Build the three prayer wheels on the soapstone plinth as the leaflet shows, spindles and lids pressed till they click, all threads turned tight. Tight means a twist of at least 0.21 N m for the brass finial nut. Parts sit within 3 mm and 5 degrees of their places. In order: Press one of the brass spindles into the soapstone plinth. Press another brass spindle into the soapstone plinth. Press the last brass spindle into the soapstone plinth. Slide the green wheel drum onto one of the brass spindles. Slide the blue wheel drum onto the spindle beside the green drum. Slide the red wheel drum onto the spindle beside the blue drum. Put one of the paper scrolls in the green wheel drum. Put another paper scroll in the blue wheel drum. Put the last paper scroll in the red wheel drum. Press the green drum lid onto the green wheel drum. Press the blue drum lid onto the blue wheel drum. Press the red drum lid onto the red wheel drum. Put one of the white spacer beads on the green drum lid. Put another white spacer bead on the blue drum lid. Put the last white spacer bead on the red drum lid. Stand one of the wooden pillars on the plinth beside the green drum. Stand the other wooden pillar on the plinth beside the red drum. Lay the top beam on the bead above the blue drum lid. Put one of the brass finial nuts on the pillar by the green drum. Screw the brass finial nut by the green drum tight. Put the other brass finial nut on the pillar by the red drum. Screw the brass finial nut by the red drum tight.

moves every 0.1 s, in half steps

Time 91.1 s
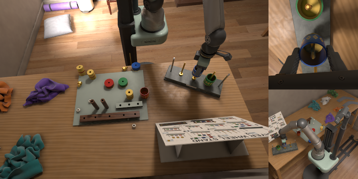C562 R576681372500600500459500409051e551556431

R500556500
R500544500
R498530500
R500520500
R500510500
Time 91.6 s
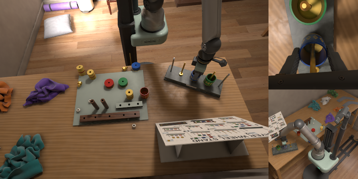C562 R576690372500600500459500409051e555560425

hold
hold
R500500500
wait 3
R500500500500500500512
hold
hold
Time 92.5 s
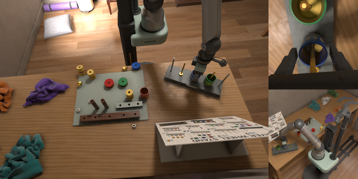C562 R576690372500600500459500409063e555560425

hold
R500496500
R500486500
R500466500
R498438498
R489418491
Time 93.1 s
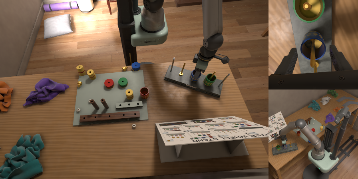C562 R575682372500600500459500409063e552557430

R474414479
R454426465502500500503
R437452450
R428484441
R428518441
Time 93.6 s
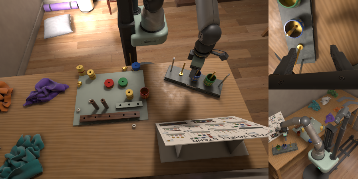C562 R562666362500600500459500409066e543553431

R439546450
R461570468
R480574484
R491556495
R498532498
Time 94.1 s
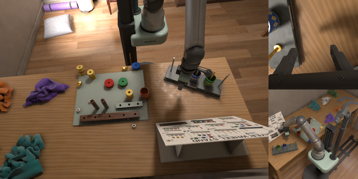C562 R552682354500600501459501409066e544560418

R500514500
hold
hold
hold
B498500500
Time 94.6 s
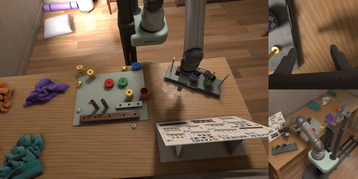C562 R552684354500600500459500409066e545561417

B489500500
B475500500
B461500500
B451500500
B444499500
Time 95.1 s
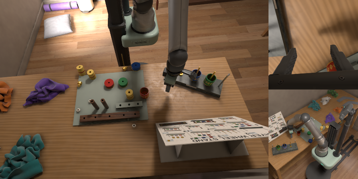C562 R533684353500600500459500409066e529561417

B441499501
B441500501
B446500500
B455500500
B466500500
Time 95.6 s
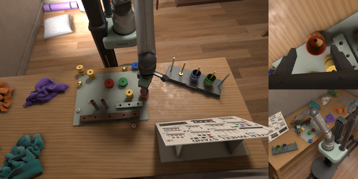C562 R504684351500600500459500409066e499561415

B480499500
hold
hold
hold
hold
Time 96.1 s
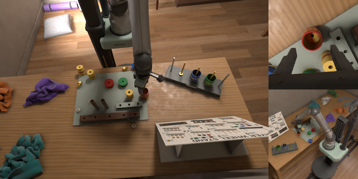C562 R501684351500600500459500409066e494561414

hold
R500488500
R500482500
R504512504
R508548503
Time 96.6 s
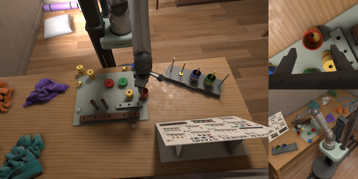C562 R502685351500600500460500409066e494561415

R506552501
R502534502
R500516500
hold
R500500500
hold
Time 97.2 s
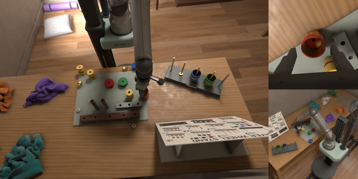C562 R502691351500600500459500409066e496564410

hold
hold
R500510500498502500500
R500522498
R500528498
R500526500
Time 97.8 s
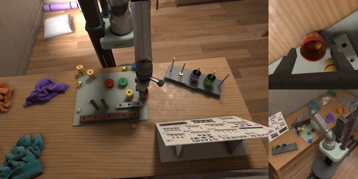C562 R502695351500600500459500409066e497566408

R500524500
R500522500
R500514500
hold
hold
R500500500500500500473
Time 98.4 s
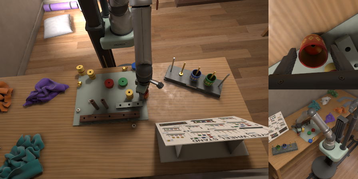C562 R502700351500600499459499409066e498569406

hold
hold
hold
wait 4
R502498500
hold
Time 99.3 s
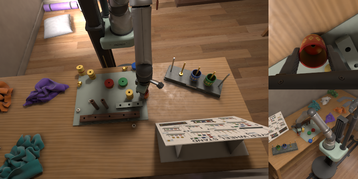C562 R503700351500600499459500409051e498569406

hold
R500500500
hold
R500498500
R500486500
R502470502
R515448509
R530428517
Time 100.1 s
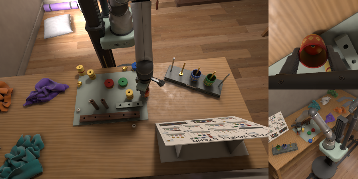C562 R504693352500600499459499409051e497565410

R545424528
R560430534
R570438537
R577442540
R579448542
